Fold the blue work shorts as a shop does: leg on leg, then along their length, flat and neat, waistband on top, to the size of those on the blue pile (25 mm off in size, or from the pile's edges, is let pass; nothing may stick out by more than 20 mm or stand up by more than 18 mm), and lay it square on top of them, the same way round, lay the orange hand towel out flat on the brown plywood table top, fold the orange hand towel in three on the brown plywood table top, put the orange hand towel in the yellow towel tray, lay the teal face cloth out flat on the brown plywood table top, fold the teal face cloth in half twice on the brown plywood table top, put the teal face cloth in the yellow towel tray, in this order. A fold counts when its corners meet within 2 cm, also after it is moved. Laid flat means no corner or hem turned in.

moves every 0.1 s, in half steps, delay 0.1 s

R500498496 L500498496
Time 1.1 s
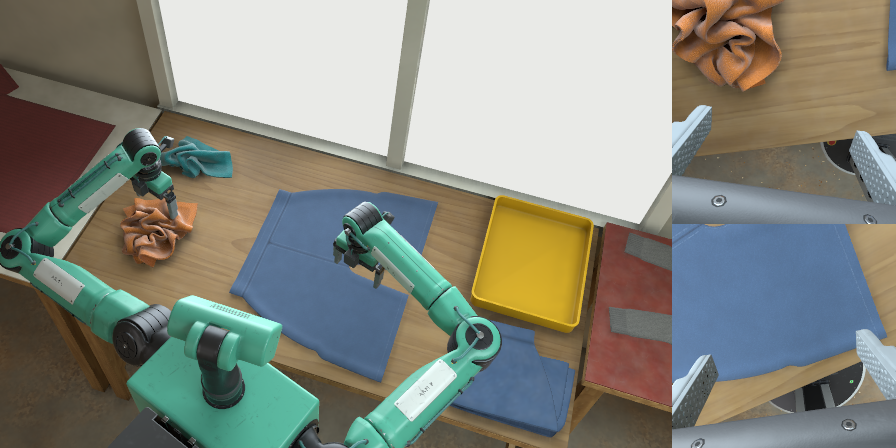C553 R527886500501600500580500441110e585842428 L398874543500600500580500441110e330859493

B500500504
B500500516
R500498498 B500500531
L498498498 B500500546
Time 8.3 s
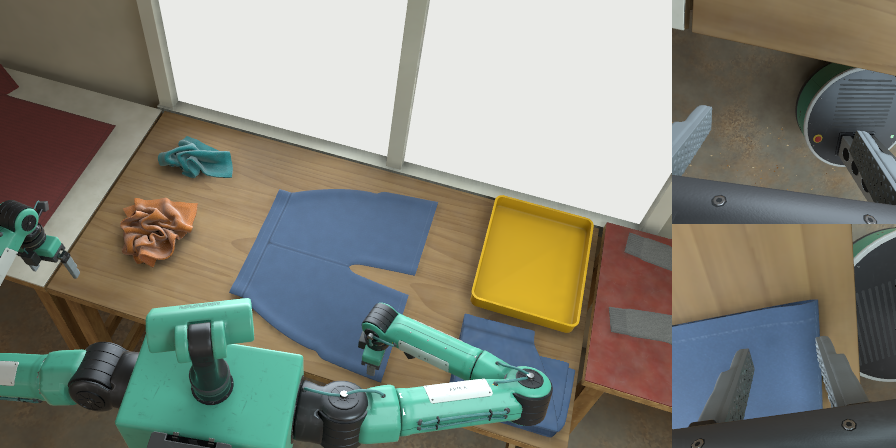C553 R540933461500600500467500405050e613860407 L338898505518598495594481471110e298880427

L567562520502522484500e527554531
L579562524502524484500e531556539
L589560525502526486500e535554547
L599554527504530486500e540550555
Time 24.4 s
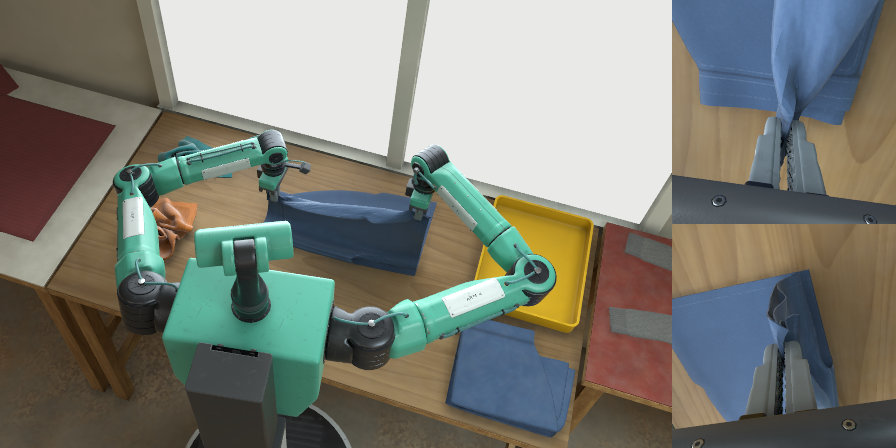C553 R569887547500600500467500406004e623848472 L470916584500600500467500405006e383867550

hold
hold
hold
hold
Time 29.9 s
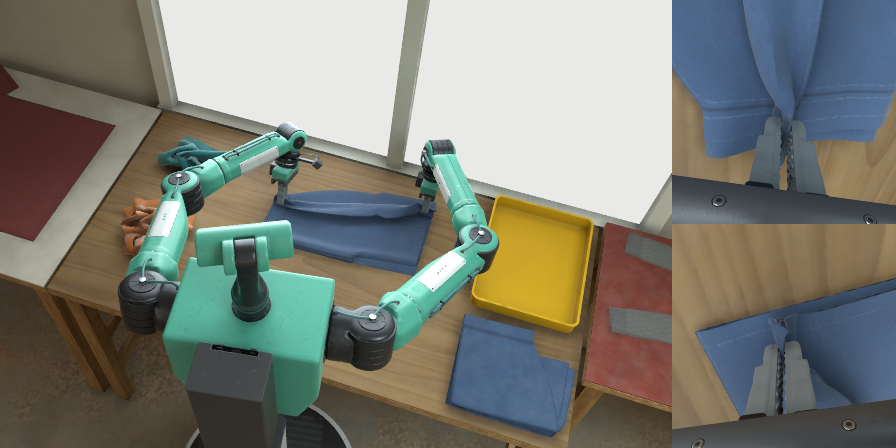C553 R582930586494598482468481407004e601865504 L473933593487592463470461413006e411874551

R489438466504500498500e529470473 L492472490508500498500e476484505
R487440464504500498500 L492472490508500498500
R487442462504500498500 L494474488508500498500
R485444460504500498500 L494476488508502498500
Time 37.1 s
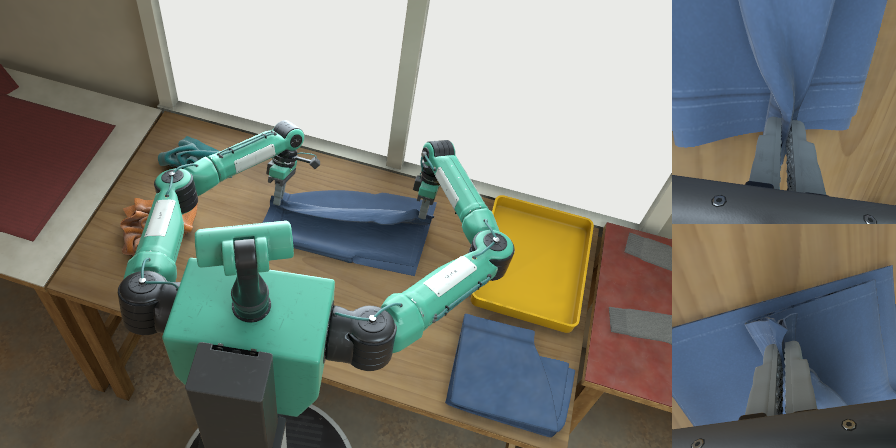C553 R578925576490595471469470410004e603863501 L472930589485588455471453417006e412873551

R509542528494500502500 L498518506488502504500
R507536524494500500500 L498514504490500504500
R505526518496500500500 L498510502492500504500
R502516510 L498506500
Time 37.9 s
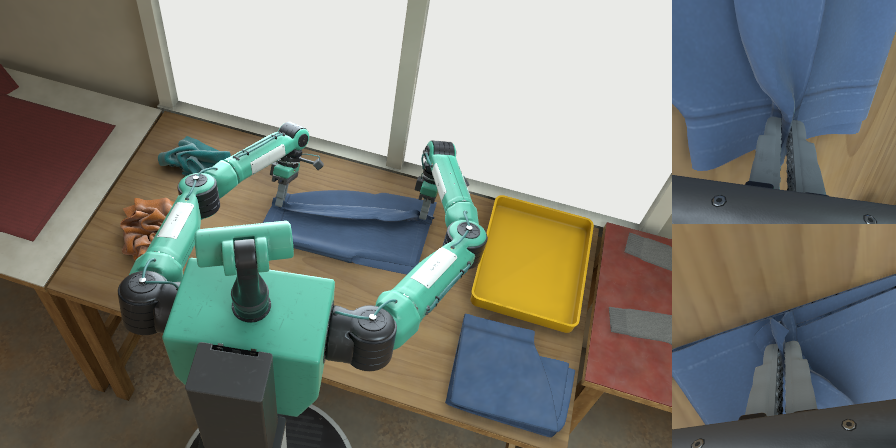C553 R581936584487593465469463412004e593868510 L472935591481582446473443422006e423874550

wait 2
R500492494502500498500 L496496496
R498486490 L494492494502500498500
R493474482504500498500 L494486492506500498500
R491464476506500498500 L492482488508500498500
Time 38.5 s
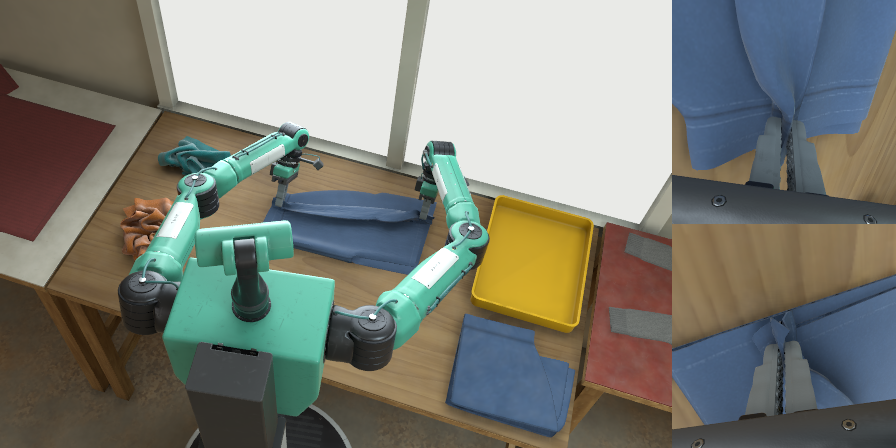C553 R580935583488593466469464412004e596867508 L472934591482583447473444422006e420874550

R489452466508500496500 L492474484510502496500e458480509
R485444458508500496500 L491470480512502496500e452468511
R483438454508500496500 L489468478514500496500e448472509
R483440454508500498500 L489472476514500496500
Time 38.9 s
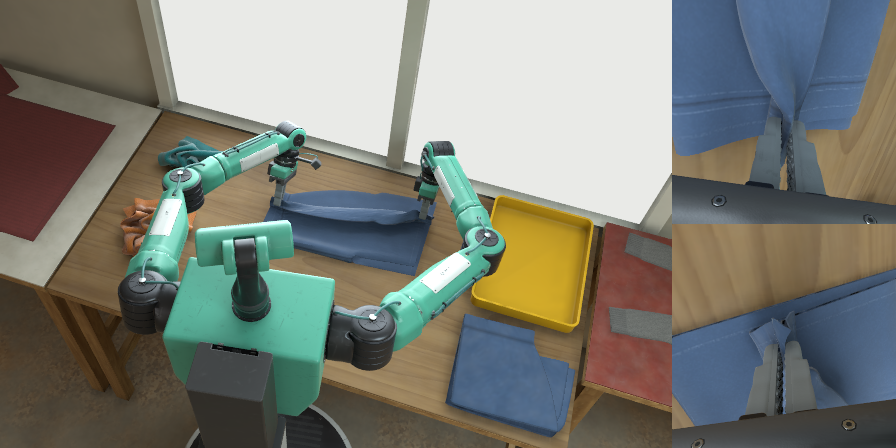C553 R578925576491595472468470410004e606862499 L471930588484587454471451418006e408869552

R483442454508500498500 L489472476512500494500
R481442453510500498500 L489472476512500494500
R481444451510500496500 L489472474514500496500
R481444451508500496500 L489474474514500496500
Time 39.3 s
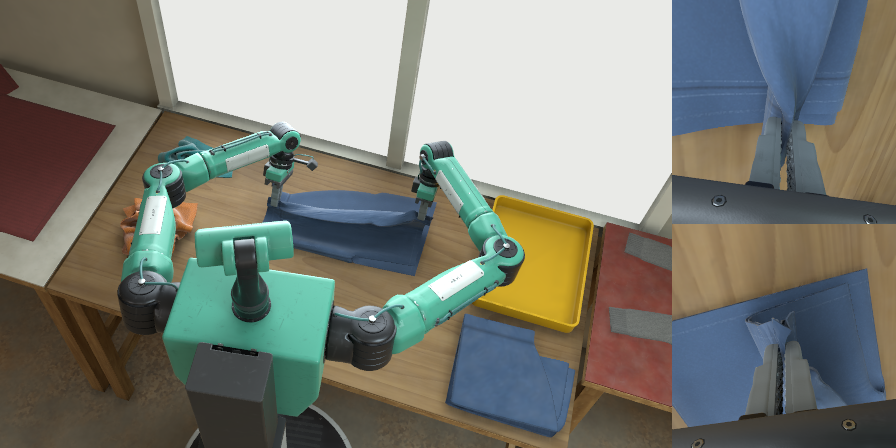C553 R575914566493597479468477408004e614858489 L469924583487592463469461413006e397867552

R481446451508500496500e523472465 L489474474514500494500
R481450449508500498500e521476465 L489476472512500494500
R481450449508500498500 L489478472512500496490
R480452447508500498500 L489478472512500496500
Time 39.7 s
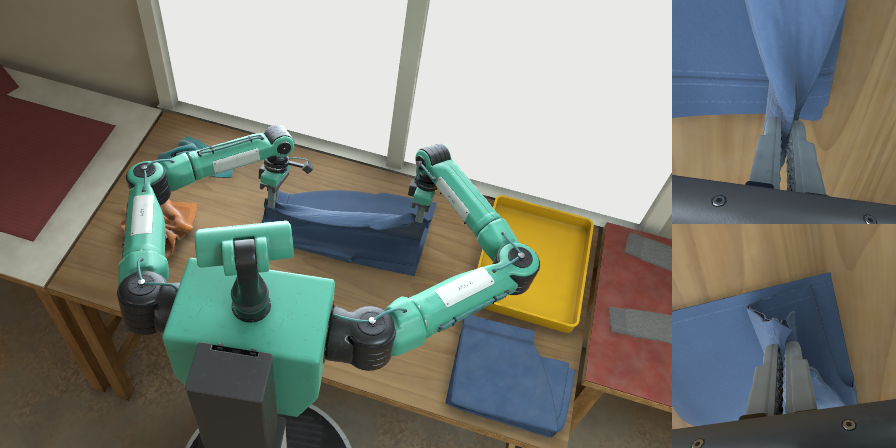C553 R572903556495599485467484407004e619853480 L468919578491596472468471410006e388865551

R480456447508500496500 L489480470514500496500
R478456447508500498500 L487478470514500496500
R478456445506500498500 L485478468512500496500
R478458443506500498500 L487480466512500494500
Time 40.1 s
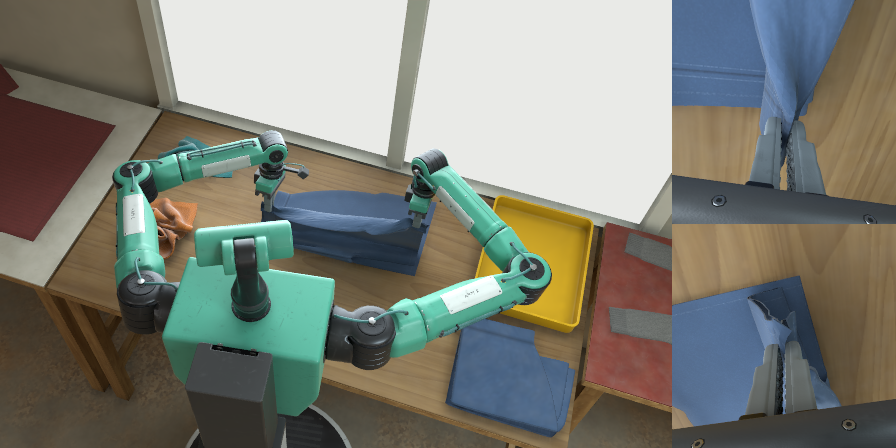C553 R568894545497600491467491406004e623850472 L466915572493598482467481407006e381863550

R478458443506500498500 L487482466512500496500
R478460443506500498500 L485482464514500496500
R476462441506500498500 L485480462514500496500
R476464441506500498500 L485482464512500496500
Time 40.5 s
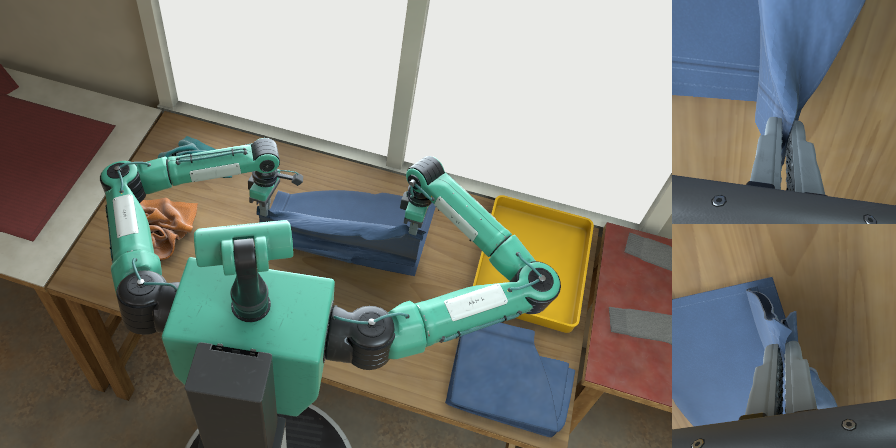C553 R564886533499600496467496406004e625848465 L463911565497600492467491406005e374862548

R481468449506500498500 L487486468510502496500e474492493
R485476458504500498500e504488484 L489490474508500496500e480490495
R489484472502500498500 L491494482506500498500
R494488484 L494496490504500500500
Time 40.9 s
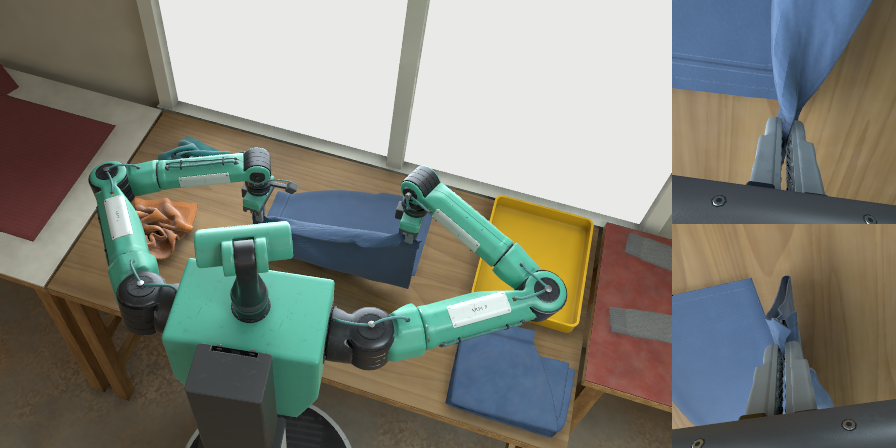C553 R560881523500600500467500406004e627846460 L461909559500600499467499406005e369860546

R496494492 L496498496
hold
hold
hold
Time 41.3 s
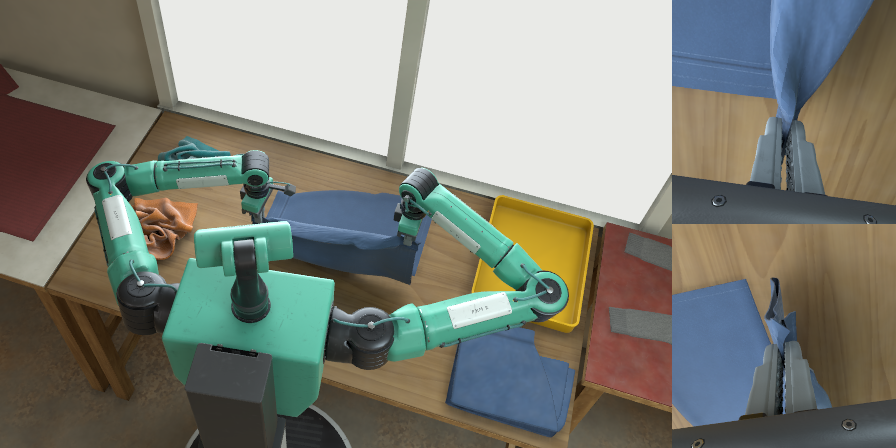C553 R560880521500600500467500406004e627845460 L461908558500600500467500406005e369860546

hold
hold
hold
hold
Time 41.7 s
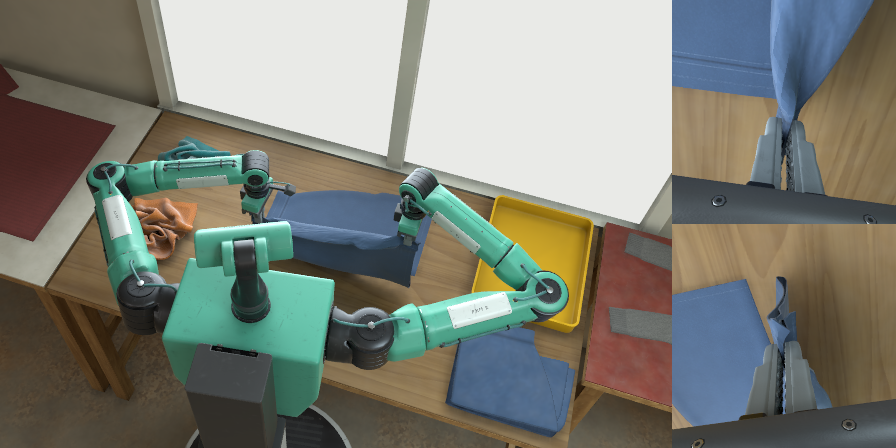C553 R560880521500600500467500406004e627845460 L461908558500600500467500406005e369860546

hold
hold
hold
hold
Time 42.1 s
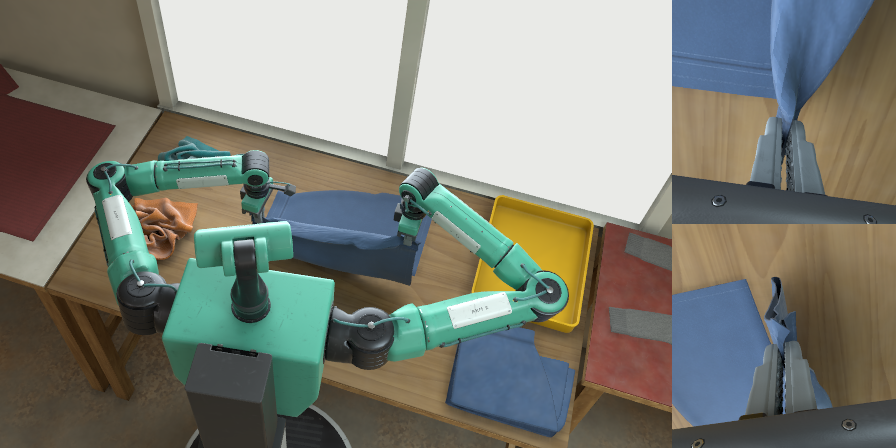C553 R560880521500600500467500406004e627845460 L461908558500600500467500406005e369860546

hold
R500498502 L498498500
R504500510 L498498502
R507504520498500500500 L500500508498500502500
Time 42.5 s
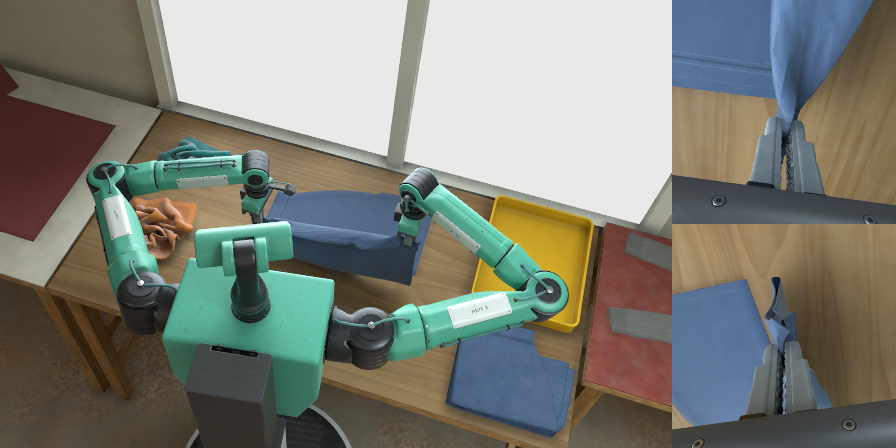C553 R560880522500600500467500406004e627846460 L461908558500600500467500406005e369860546

R511506530496500502500 L504502514
R513514540496500502500 L507506520496500502500
R515520548496500502500 L507508522494500502500
R515528548494500502500 L505512522492500502500
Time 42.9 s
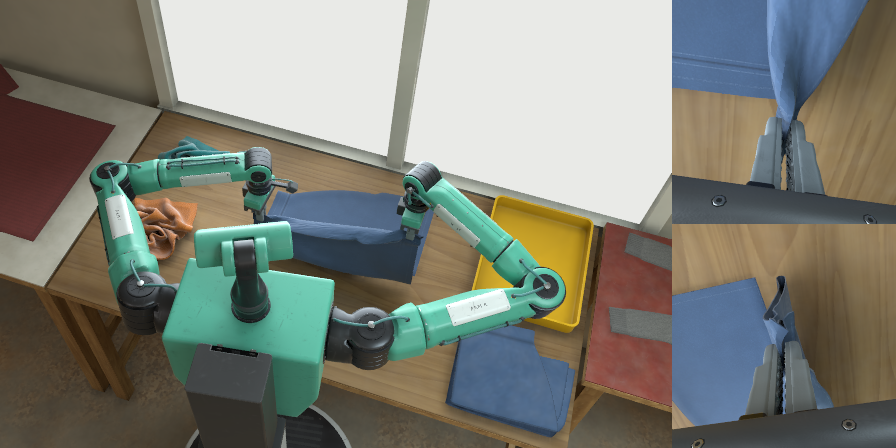C553 R563883529499600497467496406004e625847465 L462909562498600496467496406005e372861548

R515534546494500502500 L505516522492500502500
R513540542494500502500 L505518522492500504500
R513544542494500502500 L505520522492500504500
R515546542494500502500 L507520520490500504500
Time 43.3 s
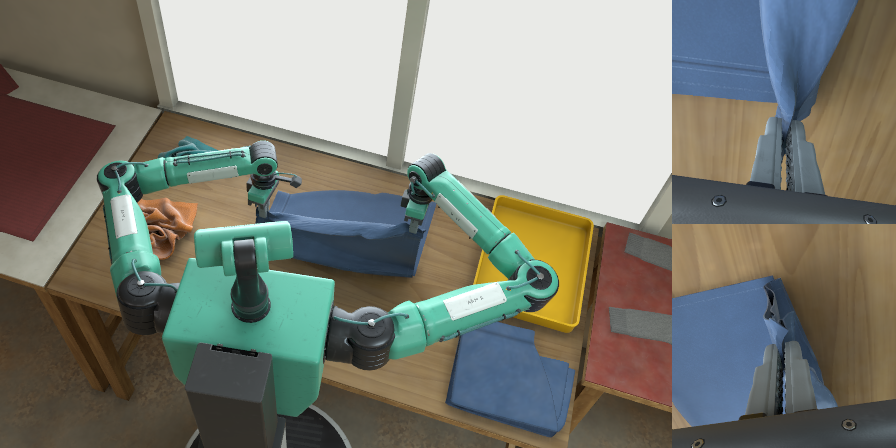C553 R566891540497600491467491406004e623850471 L464913567496599490467489406005e377863549

R515546540494500502500e485510534 L507520520490500502500
R513544540494500502500 L507520520492500502500
R513542542494500502500 L505520522492500502500
R513542542494500502500 L507520522492500504500
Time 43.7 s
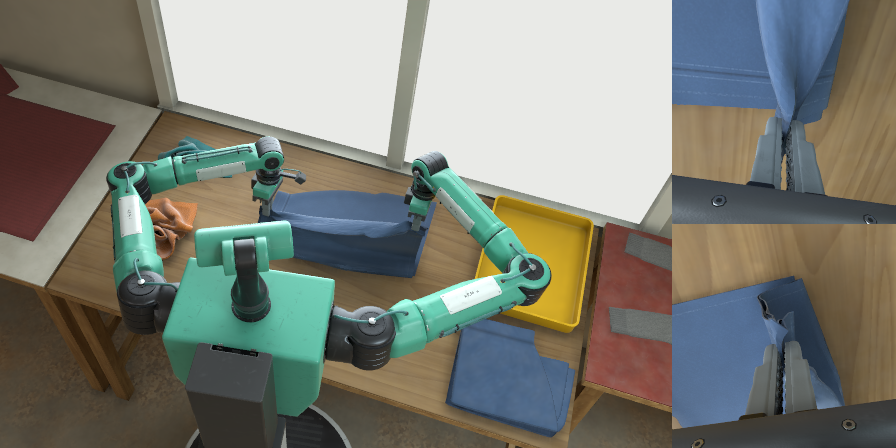C553 R569901549495599486467485407004e620853478 L465918571494598483467482407005e382865550

R515540542494500500500 L507520522492500504500
R515540540494498502500 L507520522492500502500
R513540542494500502500 L505520522490500502500
R513542542492500502500 L507520522490500504500
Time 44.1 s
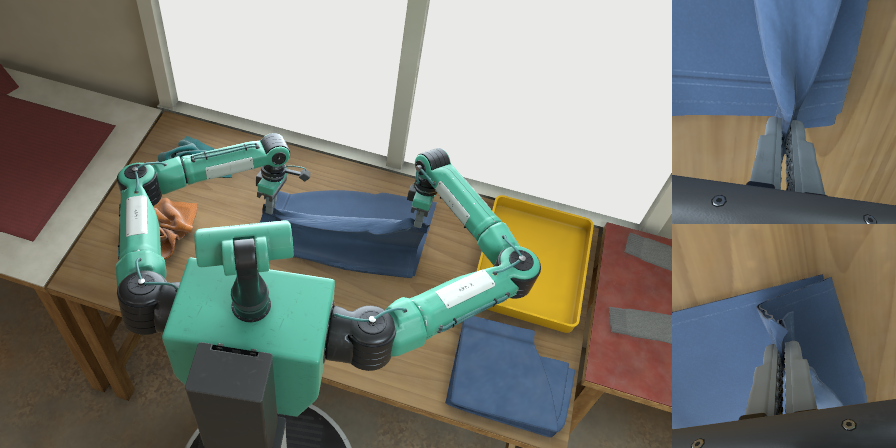C553 R573911558493598481468479407004e616857485 L467923577492597476468475409005e388867551

R513542542492500502500 L507520522492500504500
R515542542494500502500 L507520522492500502500
R515542540496500500500 L507520522492500502500
R513540540496500500500 L507520522492500502500
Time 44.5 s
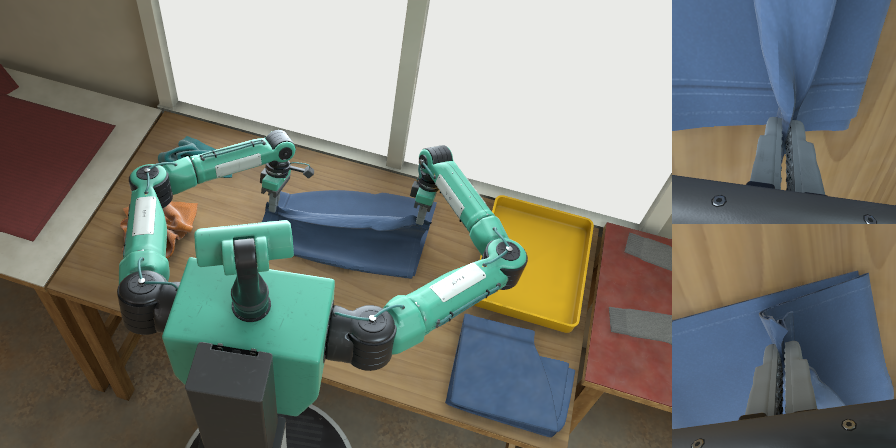C553 R576920568491596475469473409004e610861493 L469927582489595470469468411005e395869552

R513540542494500502500 L505520522492500504500
R513542542494500502500 L505520522492500504500
R513542542496500500500 L505518522492500504500
R513534534496500500500 L505516520494500502500
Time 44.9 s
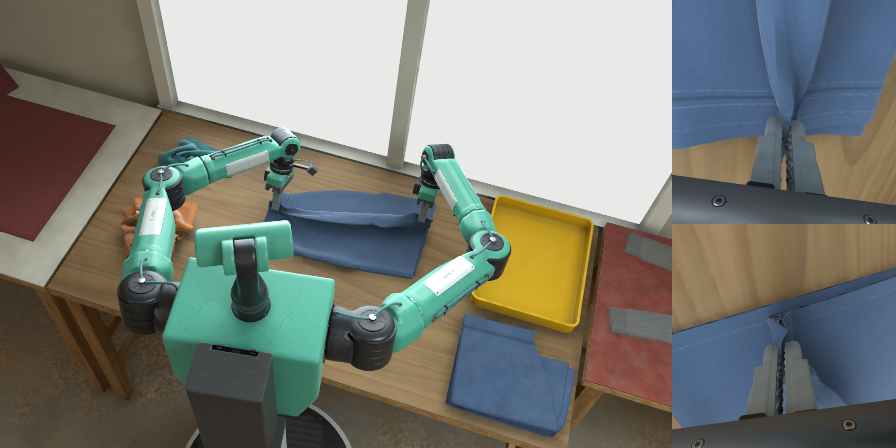C553 R579930577489595470469468410004e601865503 L471932587487592464470461413005e404871552

R509524526 L502512514496500502500
R504516516498500500500 L500506508
R502508508 L498502504498502502500
R500502502
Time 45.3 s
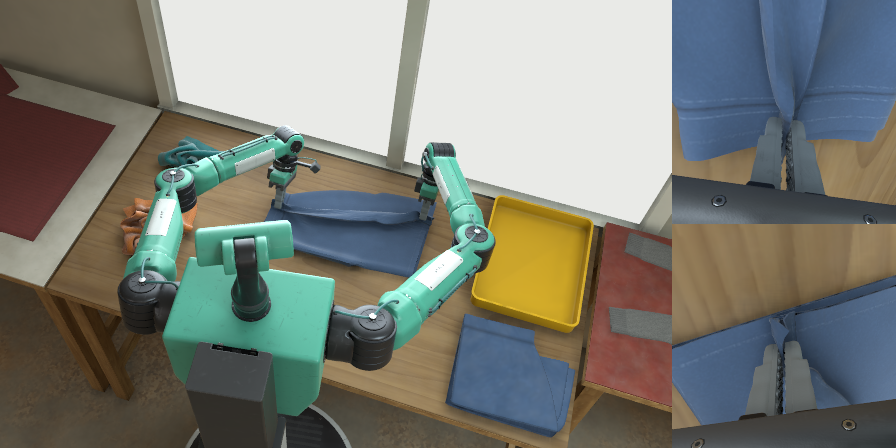C553 R580935582488594468469466411004e596867508 L472935590486591461470459414005e409872552

L496500498500500500500
hold
R500496498
hold
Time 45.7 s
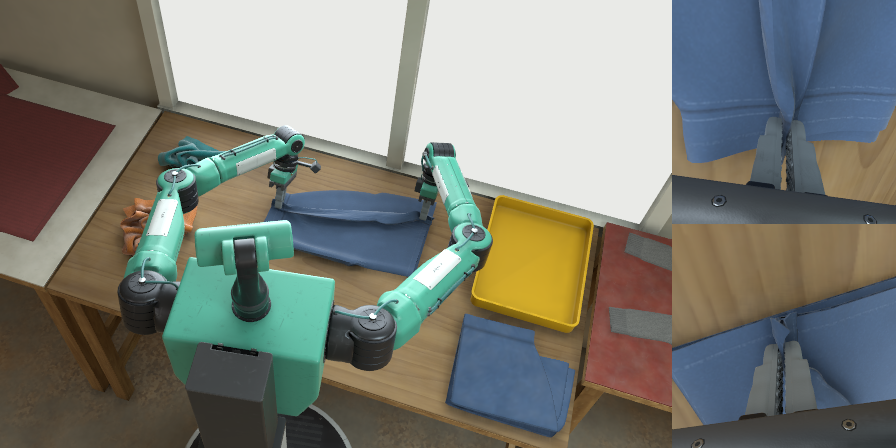C553 R581936583488594468469466411004e596867508 L472935590486591461470458414005e409872552

hold
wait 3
R502498502 L498498504
R504500508500500498510 L500500508500500500510
R504500508502500498505 L500500508500500500504
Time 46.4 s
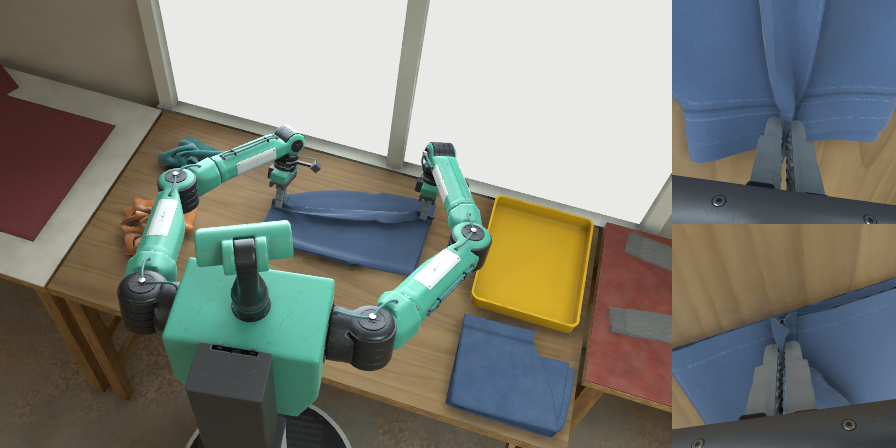C553 R581936584489594468469466411010e594868509 L472935591487591460470458414005e410872552

R502496508504500496521 L498500506502502500525
R502492510508500496500 L502494510508502498500
R504488514512500496536 L504488514512500496530
R504486516514500496500 L504486516512500496500
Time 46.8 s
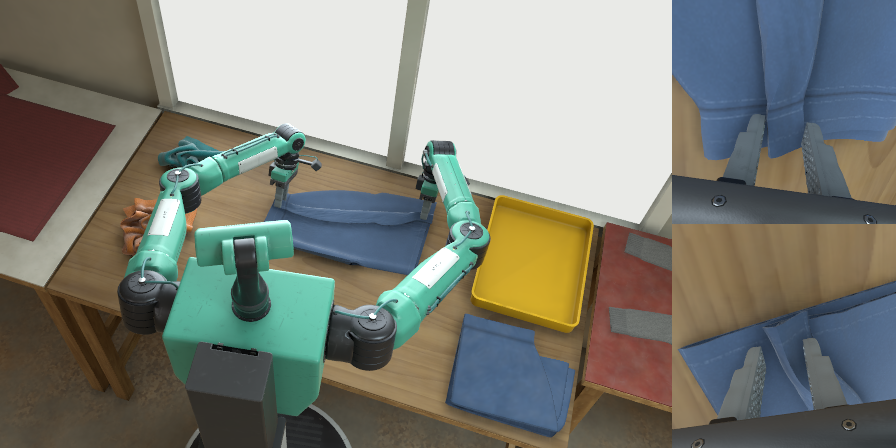C553 R583935587491596473468472409047e595867508 L473935594488593465469462413047e410871552

R502482516514500494506 L504484516512500496506
R502476514514500494500 L504478514512500496500e496480504
R502472510516500494500 L502472512512500496500
R502474506512500496500 L500476506510500496500
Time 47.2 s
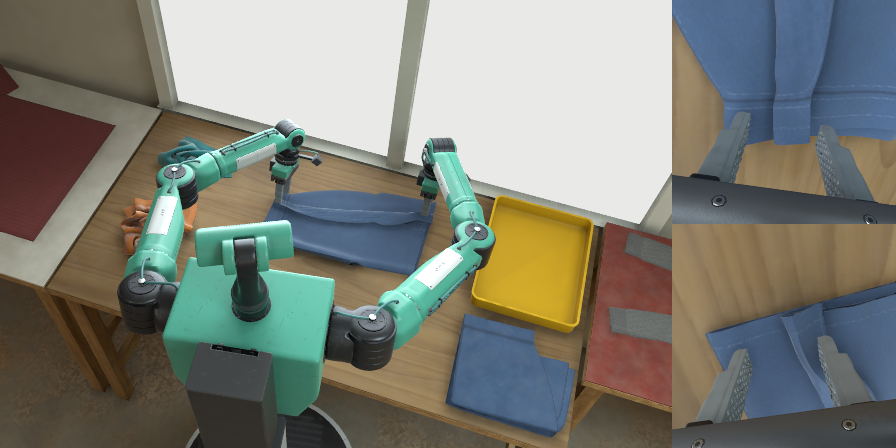C553 R584931590495599484467483407053e598864506 L474931598490596473468471410053e408867553

R500482500508500498500 L500482502506500498500
R498490500
R498496500500500500503 L498496500500500500503
hold
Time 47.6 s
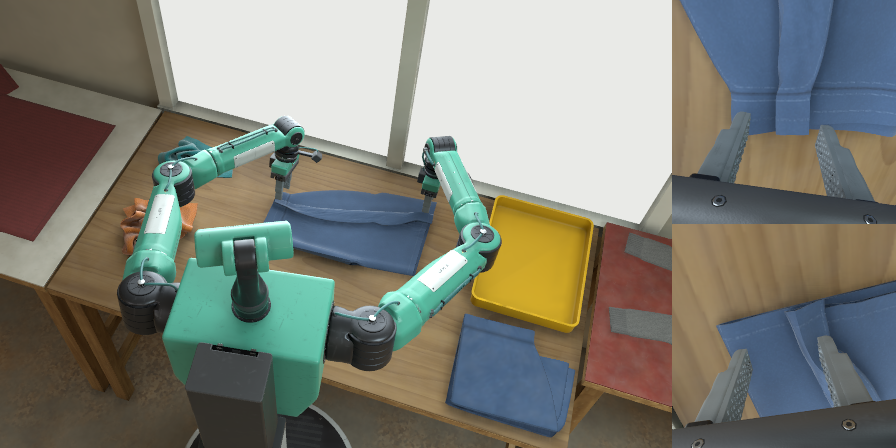C553 R584929591496599487467486407056e600863505 L475928598491596475468473409056e407866553

hold
hold
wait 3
R496494496502498500500 L498498496502496500500
R494492494502494500503 L500496494502494500503
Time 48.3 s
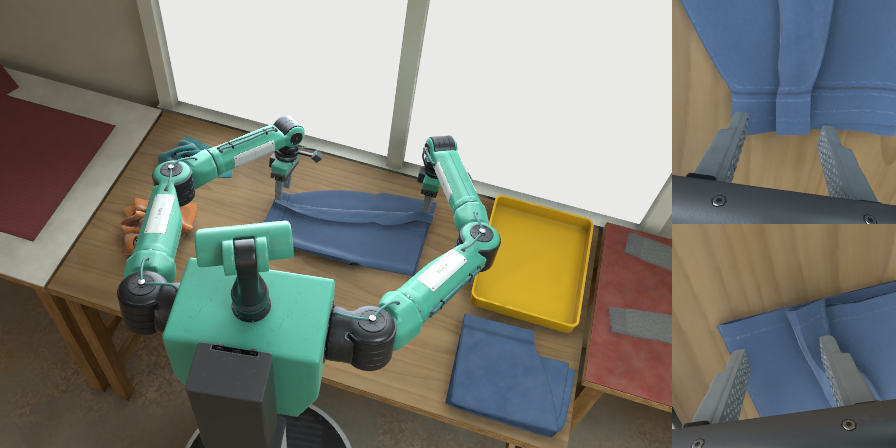C553 R584929590496599487467486407056e600863505 L474928598491596475468473409056e407866553

R492490492502486500500 L502492490504488500500
R490488490502480500504 L504488488504482502504
R486484486504472502500 L506486486506474502500
R482482485504466502505 L507486482506470502505
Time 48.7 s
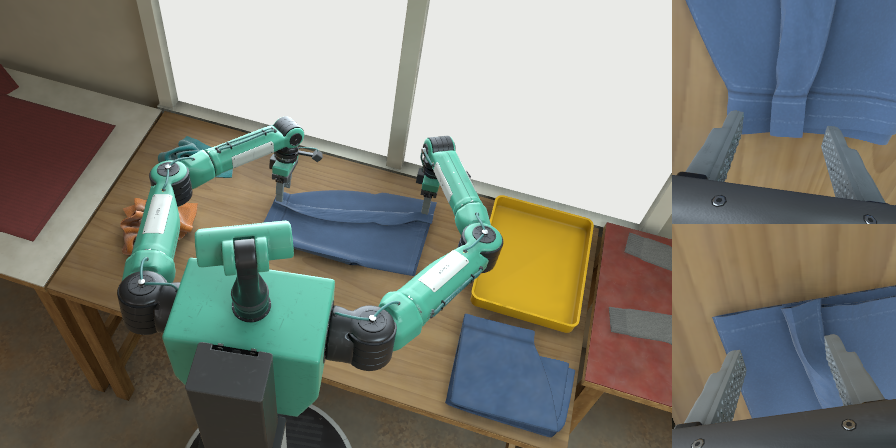C553 R582927589497599488479488403063e602862503 L475927597492597477478476405063e405866553

R480482485504464502500e506488496 L507488480508468504500
R480484485504464502504 L507488480508466504504
R482486485504464504500 L507488482508466504500
R479488483504464504505 L509490482506468504505
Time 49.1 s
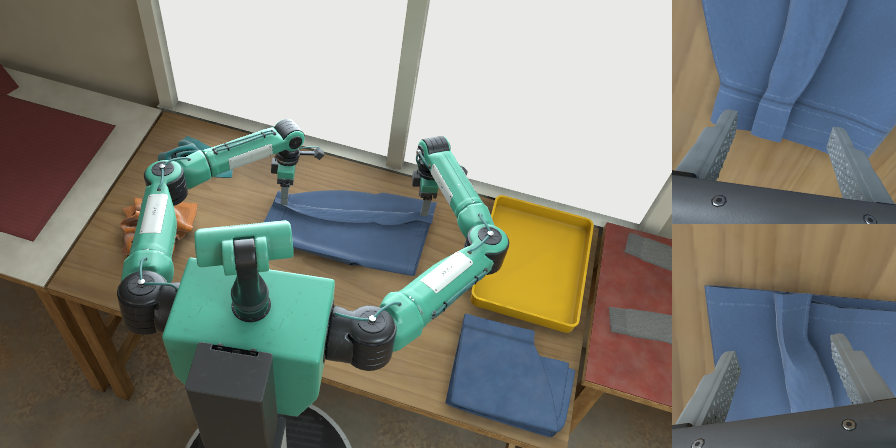C553 R579924586499600491505491401072e605860500 L477925593495598481503481402072e401866553

R480490485504464502500 L509492482506468502500
R480490485504464502504 L507494482508468502504e492494500
R478492487504464502500 L508494484508468504500e498496500
R478492487504464502505 L510494484508466504505e502500500
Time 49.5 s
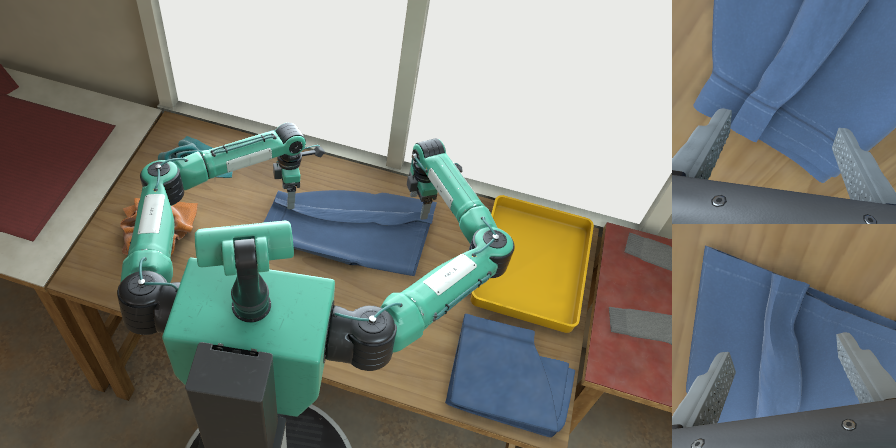C553 R575923583499600493532494405081e607860498 L480923589497599486526487404081e399865553

R480494485504464502500 L510496484508466504500e502502500
R480496485504464502504 L508496484506468504504e502500500
R480496485504464502500 L510498484506468502500
R478496487504464502504 L510498484508468502504
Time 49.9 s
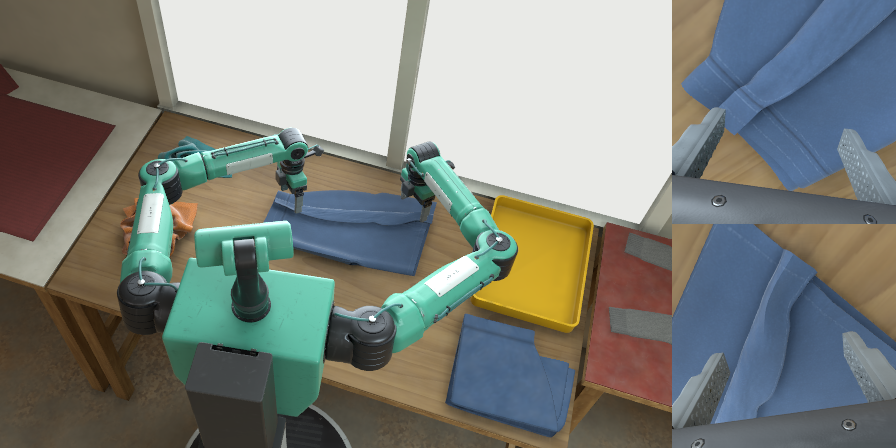C553 R570922580499600496556497417090e608859496 L482923586497599490549493413090e399865553

R476498485502464502500 L510500484506470502500
R476500485502464502503 L512500484504470500503
R475502483502464500500 L514502484504472500500
R473504483502464500504 L515504482504472500504
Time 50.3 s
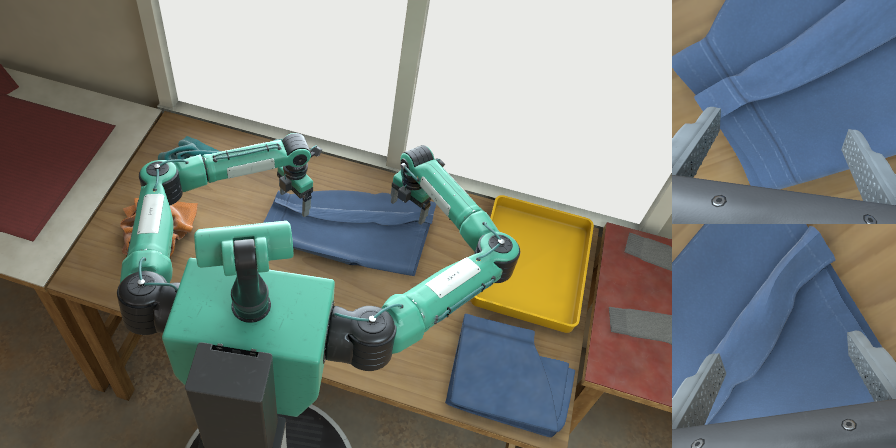C553 R566922577499600498576500435097e609860495 L485923583498600494568497427097e399866553

R473508481502464500500 L515506482504472500500
R473510481500464500503 L514508484504472500503
R473512483500464500500 L514510484504472500500
R474514487502464500503 L512512486504472500504e512506500
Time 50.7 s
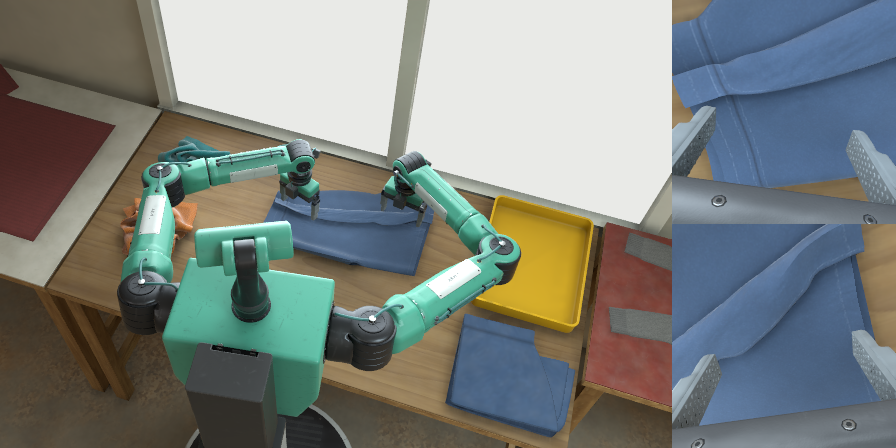C553 R561924574500600498591500458104e609861494 L489925580499600496582499442104e401868552

R478516489502464500500 L510516488506472500500e510504500
R482518491502464500503 L508516490506472500500
R486522494502466500500 L506520494504474498500
R488526498502470502500 L502526498502476498500
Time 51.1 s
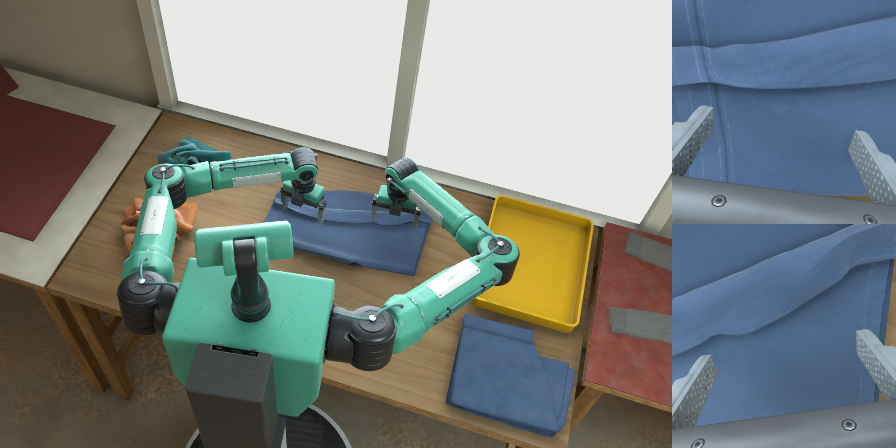C553 R557929572500600500599500483110e609862495 L491929578499600500592501460108e402870552

R492532502500480500500 L500534500502480500500
R498538504500488500500 L500536502500486500500
R500530504500494500500 L500528504500492500500
R500520502 L498520502500496500500
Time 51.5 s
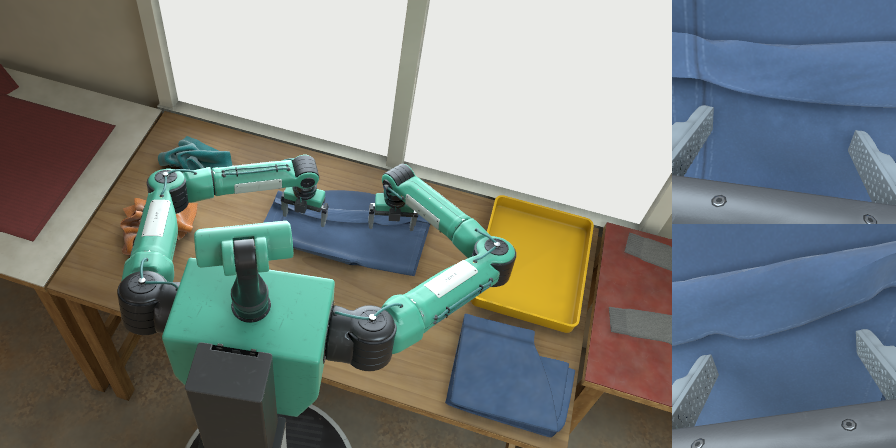C553 R556936573499600500600501497110e608866496 L492936579499600500596501473108e403874551

hold
R498500498
L498498500
hold
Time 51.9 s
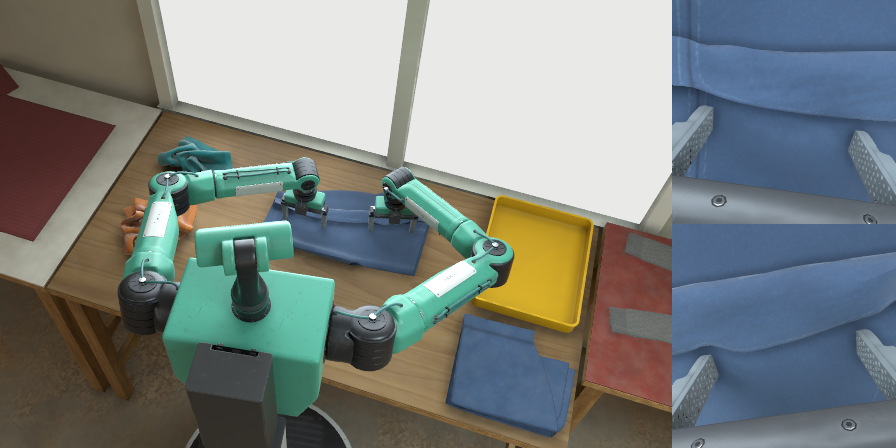C553 R556938573499600500600501497110e607866496 L492938579499600500596501474108e403875551

hold
R498498502 L500498502500498500500
R500496506 L500498506
R502496512 L502498512500496498500
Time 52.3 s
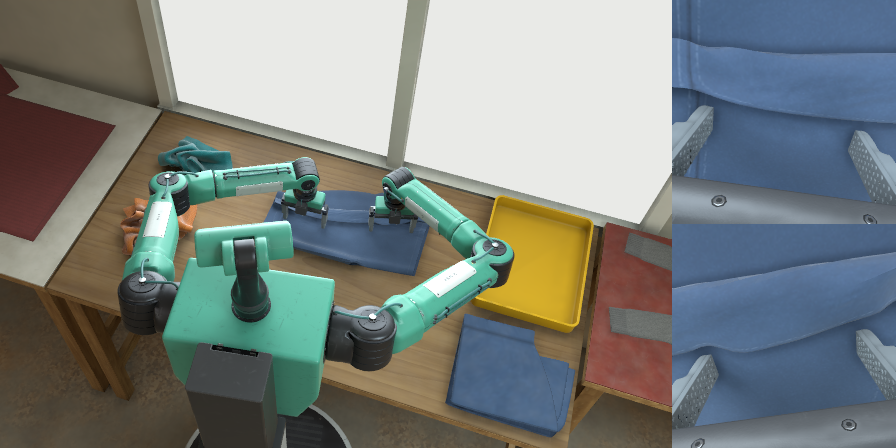C553 R556938573499600500600501497110e607866496 L492938579499600500597501475108e404875551

R507498520 L507498518502494498500
R509498528 L511498526502490500500
R511498534 L513496534500488500500
R513498536 L511496536500488500500
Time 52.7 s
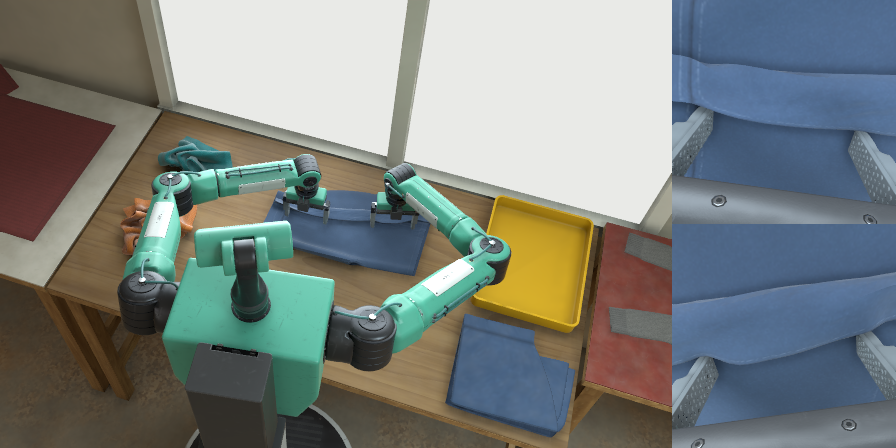C553 R558938578499600500600501497110e604866499 L494938584500600500598501480108e408875551

R513498538502502498500 L511498534500490498500
R511496538502504498500 L511498532500490498500
R513496538500504498500 L509498532502488500500
R513498540500506500500 L511496532502488500500e534490499
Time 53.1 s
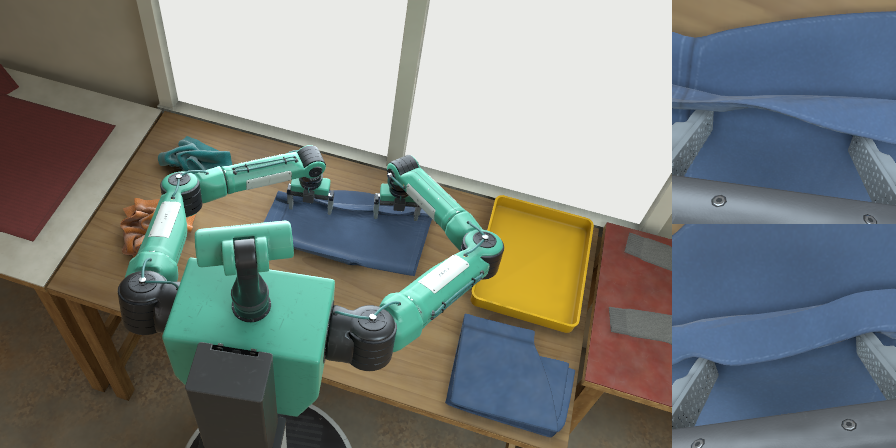C553 R561938587500600500600500496110e600867504 L496938592500600500599500488108e414874551

R515498542502506500500 L511498532500488500500
R513498540502508500500 L509498530500488500500
R511496538500508500500 L507498528502490500500
R509494530500506498500 L507494524502492500500
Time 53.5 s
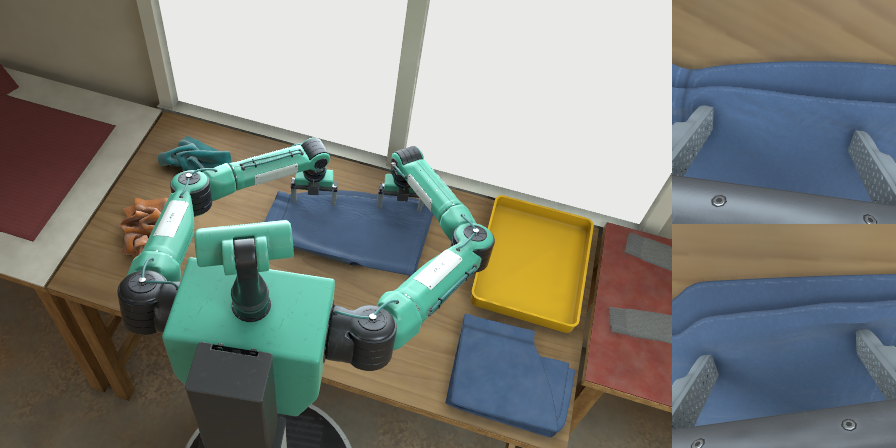C553 R564938596500600500600500490110e594867509 L499938599500600500600500497108e420873551

R507490522502506498500 L507492522500494500500
R506480516502506500500 L507480518
R504468514500504500500 L504468516502502500500
R500462508500504500500 L502464510
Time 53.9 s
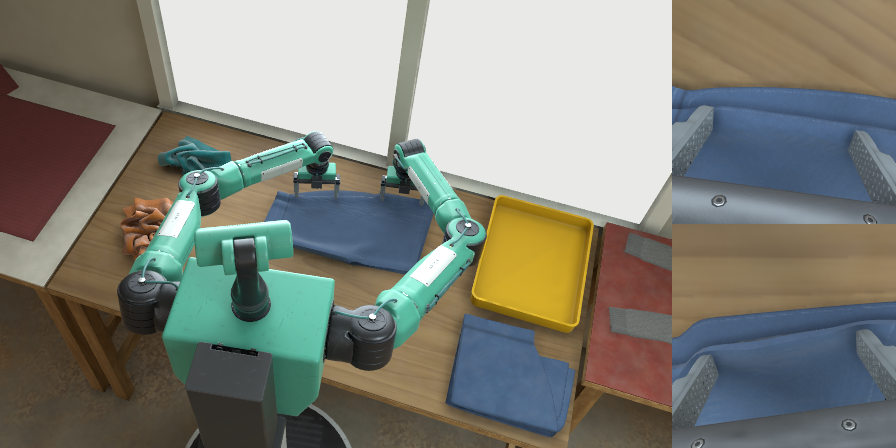C553 R566935601500600500599500486110e592865511 L501935604500600500600500500108e425871550

R498466504 L500468506500502498500
R500474500 L500476504500502498500
R498482498 L500484502500502500500
hold
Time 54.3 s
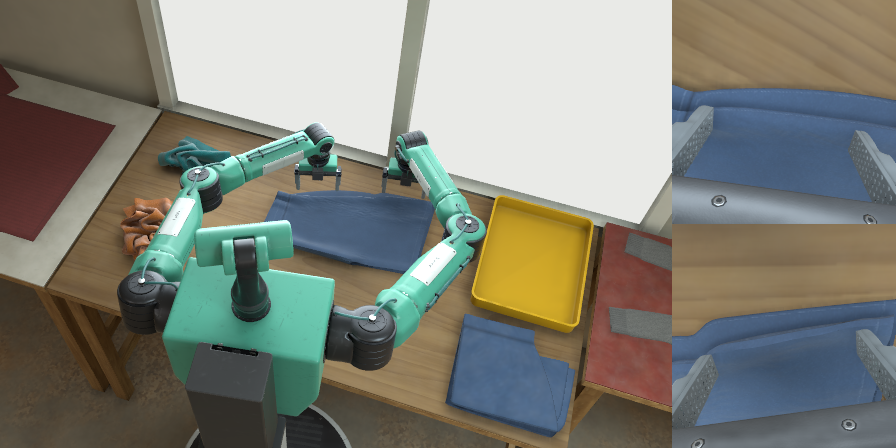C553 R566929602500600500599500485110e592863512 L501930606500600500600500498108e426868551

R498496498
hold
hold
R496496498500502498500 L496496492
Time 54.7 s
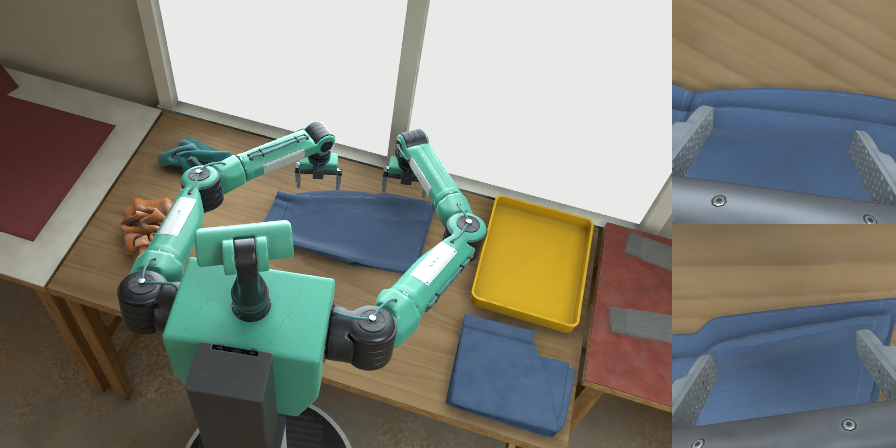C553 R566929602500600500599500485110e592863512 L501929606500600500600500498108e426868551

R496496498500502498496 L494494484500502500500
R494494498500502500500 L491490470500506500500
R494492496500502500495 L493488458500508500491e474498505
R490492496500504500500 L494488444500510500500e468496505
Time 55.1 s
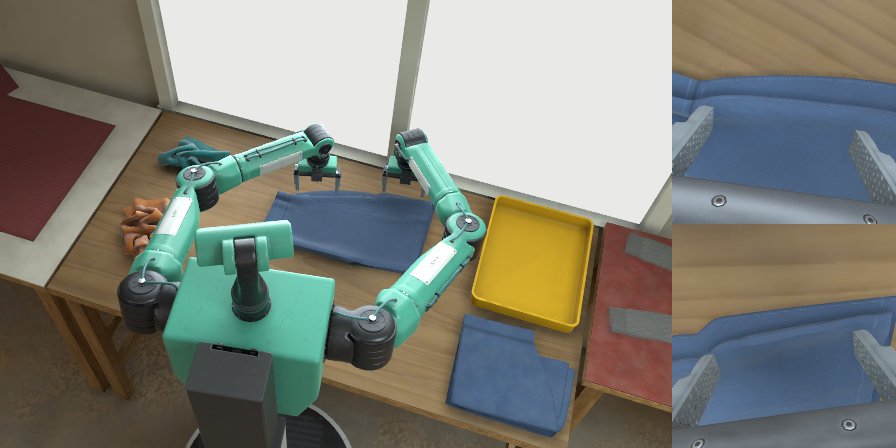C553 R565928602500600500599500483101e592863512 L500928600500600500600500494105e421868552

R488492496500504500496 L494486432500512500489
R484492496500506500500 L496488430500514500500
R480492497500506500495 L500490430500514500494
R478494497500504500500 L506492432498514500500
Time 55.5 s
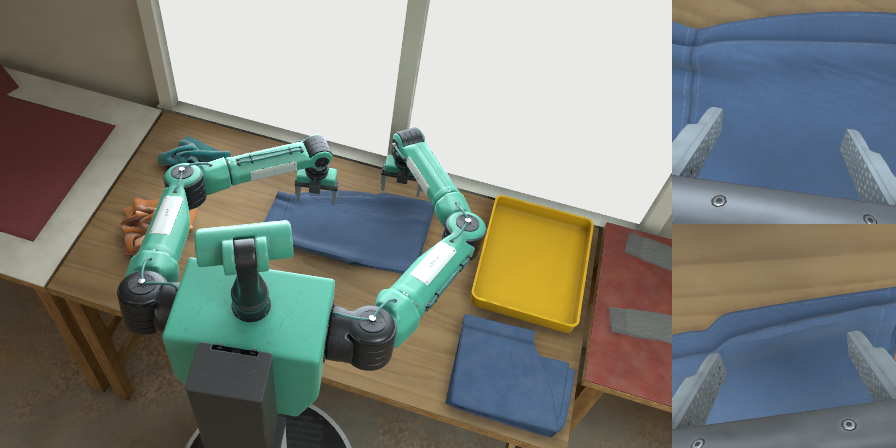C553 R563927601500600500598500479092e591862512 L500926586500600501599500485088e413868552

R478496495500504498494 L508494434498514500494
R476498495500506498500 L512496438498512500500
R472498495500506500493 L518498437500510500494e510500500
R466500495500506500500e486496510 L526500435500508500500
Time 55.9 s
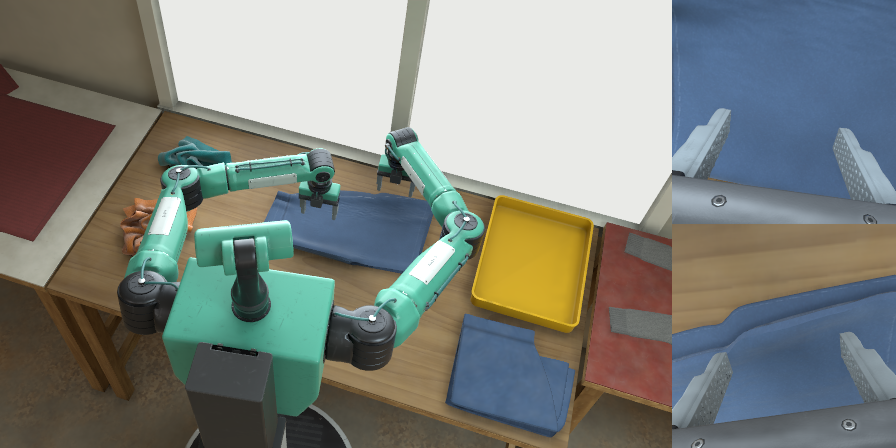C553 R558927601501600500597499476079e590862513 L504925573500600501597500476076e413869552

R460500493500506500493e484496512 L534502433500506500495
R456500493500506500500e482502513 L540506431498506498500
R454502493500506500494 L544508433498506498494
R454506493500506500500 L544510439500506500500
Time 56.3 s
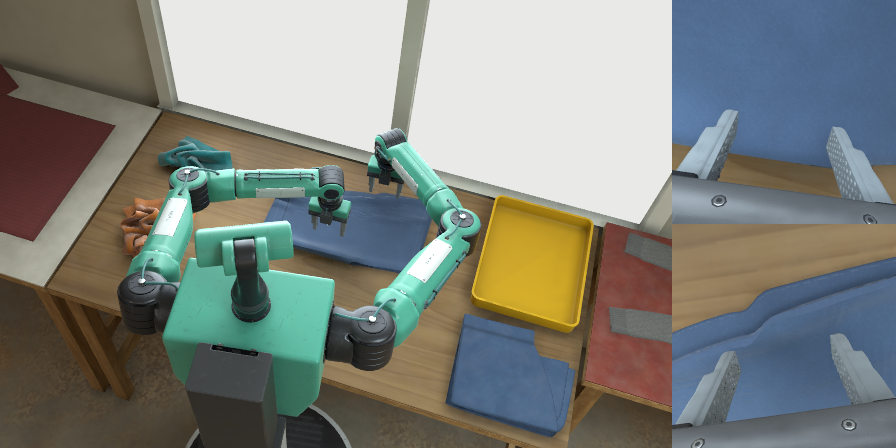C553 R549928600500600500596499471066e588862515 L512927559500600500596500472065e419871551

R456508493500506500494 L542512445500506500495
R462510493500506500500 L535516457500506500500
R470514495500506500500 L525520469500506500500
R478524495 L515528482
